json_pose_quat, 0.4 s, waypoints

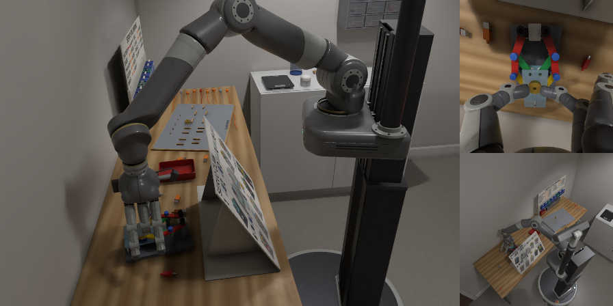R 582 381 941, 1 -2 -100, -37 93 -3, 17, tips 0 -24 158, 30 119 162, 0 16 160, -30 125 157. Base. Camera 222 1142 1611, 14 -86 -50, -99 -14 -4
{"arm": {"position": [0.582, 0.381, 0.941], "rotation": [0.002, -0.188, 0.982, -0.013], "gripper": 0.017, "thumb": [0.000, -0.024, 0.158], "index": [0.030, 0.119, 0.162], "middle": [0.000, 0.016, 0.160], "ring": [-0.030, 0.125, 0.157]}, "base": [0.000, 0.000, 0.000]}

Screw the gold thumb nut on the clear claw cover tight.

{"arm": {"position": [0.583, 0.380, 0.940], "rotation": [-0.004, 0.238, 0.971, -0.013], "gripper": 0.003, "thumb": [0.000, -0.020, 0.156], "index": [0.030, 0.118, 0.163], "middle": [0.000, 0.010, 0.157], "ring": [-0.030, 0.118, 0.163]}}
